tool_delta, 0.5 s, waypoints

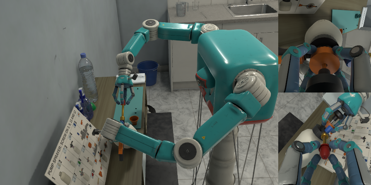R -130 698 1038, -9 70 -71, -99 -1 11, 27, tips 0 -21 123, 21 0 123, 0 20 123, -21 0 123. L -143 783 918, 4 70 71, -67 -51 54, 44, tips 0 28 122, 29 0 122, 0 -29 122, -29 0 122. Base. Camera 981, -4 53 85, 100 8 0

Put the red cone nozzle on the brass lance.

R501499501500500382501t500499500i500500500m500500500r500500500 L500500500500499500486t500470483i458499472m504542474r539499476 B500500500
